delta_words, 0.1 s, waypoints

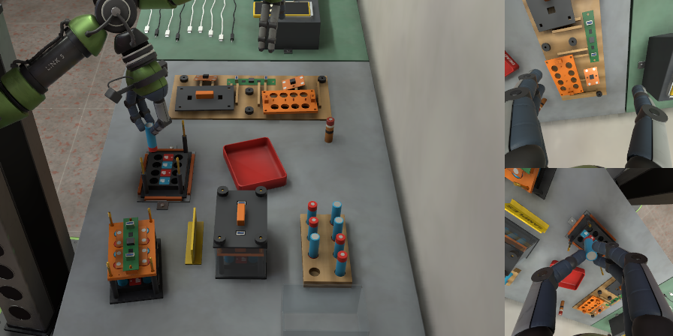R -204 817 989, -6 100 5, -73 -8 68, 8, tips 0 -12 145, 12 13 146, -12 13 146. L 49 830 1365, 0 100 0, 27 0 96, 126, tips 0 75 145, 12 -74 147, -12 -74 147. Base. Camera 1004, 0 69 73, 100 0 0

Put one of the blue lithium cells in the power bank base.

R left 11 down 37 away 8 ccw 2 close 8t500510495i500490496m500490496 L right 0 tipaway 0 B499500500
